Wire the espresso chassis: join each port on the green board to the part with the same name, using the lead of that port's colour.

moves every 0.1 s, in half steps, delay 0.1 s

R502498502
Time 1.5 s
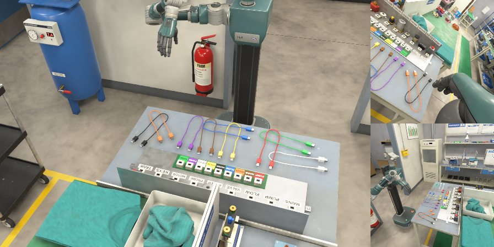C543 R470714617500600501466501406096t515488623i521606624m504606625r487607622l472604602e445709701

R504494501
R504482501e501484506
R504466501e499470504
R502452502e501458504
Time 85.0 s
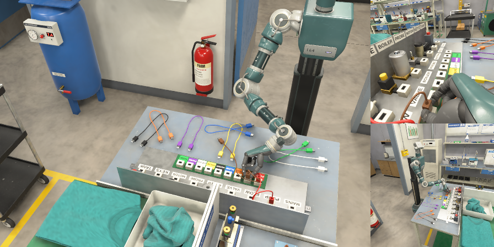C543 R549785479471574439406492534002t522537622i516562625m507545563r490543556l478542551e557749576

R503530503
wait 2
R500520500
R499510499
R497502497
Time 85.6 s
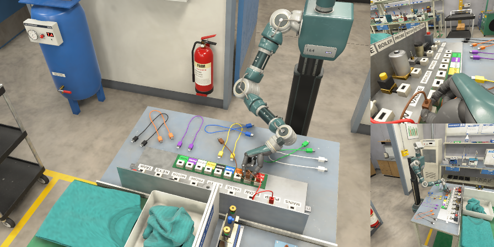C543 R549785479472574439406492534002t522537622i516562625m507545563r490543556l478542551e557749576

R496494496t499525489i505471487
Rt500509497i502489497
Rt502500500i501500500
R499498501t502499500i501501500
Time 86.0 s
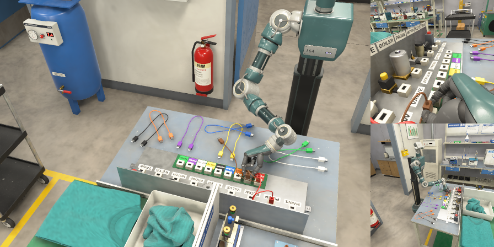C543 R549784479473575440406493534003t520536623i515563626m507545563r490543556l478542551e556749575

Rt502499500i500502500
Rt501499499
R500498500t501498499i500503499
Ri500501499
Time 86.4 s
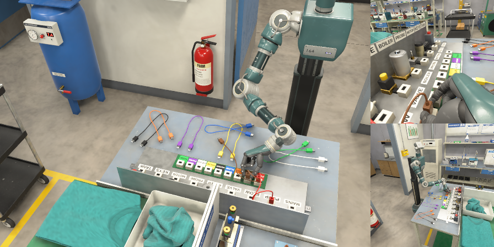C543 R548784479473576441406493534007t521533623i516565626m507545563r490543556l478542551e556749575

Ri500501500
R504492502499500499500
R503484503496500496500t500501500
R501480501497500494500t499499501m500499502r500499502l500499501
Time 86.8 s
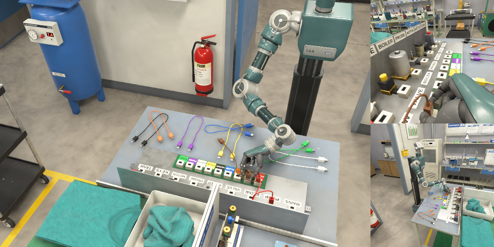C543 R548784479473575440406493534010t522531622i516567625m507545563r490543556l478542551e556749575

R500480503497500494500t496497501m500499506r500497503l501498503
R501480501496500496500t496497501r500497504l501498503
R501482501496500496500t496498501m499500506r500499506l500499505e489492502
R503486500t497498501i499500500m499500502
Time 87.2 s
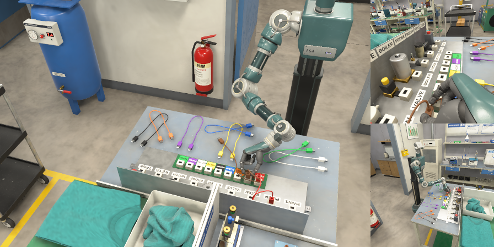C543 R548780479476575438406498535011t518529624i516567626m507544568r490540560l479540554e554748576

R501492501499500499500m500500502r500499503l501499503
Rt498499500m500500502r500500502l501499502
Rr500500502l500500502
R503500500m500500502l500500501
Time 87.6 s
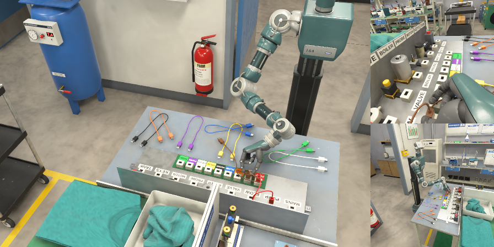C543 R548778479477575438406500535013t516527624i515567626m506544571r490540564l479539558e554748576

Rm500500502r500500502l500500501
Rt500504500i501494500m500500503
hold
Rt500504500i501494500
Rt500504500i500494500
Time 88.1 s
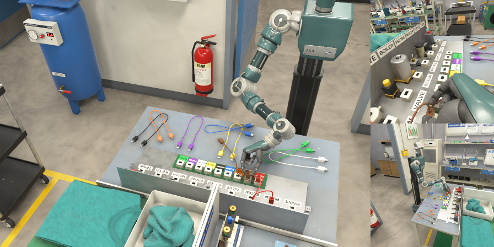C543 R548778479477575438406500535008t515530624i516563626m506543574r490540566l479539559e554748576

Ri500495500
Rt500504500i501494500
Rt500504500i501494500
Rt500504500i501494499
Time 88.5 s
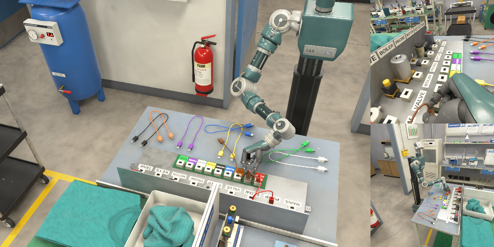C543 R548778479477575438406500535001t515534624i516557626m506544574r490540566l479539559e554748576

Rt499504500
Rt500501500i500496499
Rt500506498i501491497m500500499r500500499l500501499
Rt501512496i502485495m500500497r500500497l501501498
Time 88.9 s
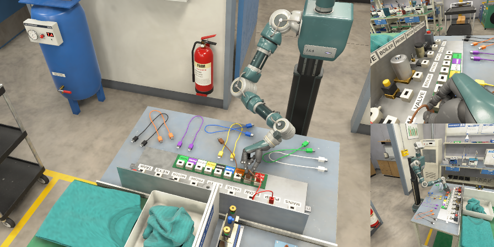C543 R548778479477575438406500535000t515536625i516554626m506544574r490540566l479539559e554748576

Rt501515494i503483493l501501497
Rt501515495m500500497r500500497
Rm500500497r500500497l500500498
Rm500500497r500500497l500500498
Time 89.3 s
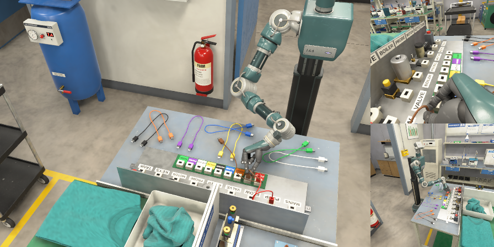C543 R548778479477575438406500535000t515536624i517551626m506544571r490540563l479540556e554748576

Ri503484494m500500497r500500497l500500498
Rm500500497r500500497l500501498
hold
R501502501t501516495m500500497r500501497l500501498
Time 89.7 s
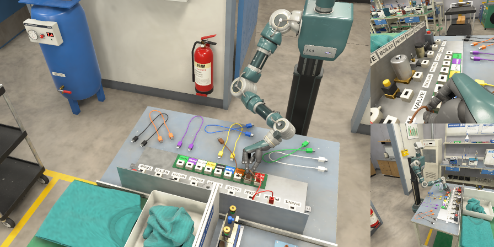C543 R548778479477575438406500535000t515536625i517550625m506544567r490540559l479540554e554748576

R503510503t501515495m500500497l500501498
R504518504t501517495
R504526504i503484493m500501498r499501499l500501499
R504530504
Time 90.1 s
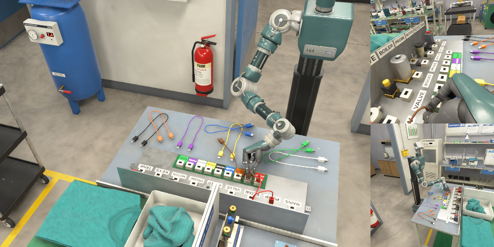C543 R548779479477574437406500535000t516535625i517550625m506544564r491541557l478542552e554748577

R503534503r499501499
R506538503
R506538503
R510538505
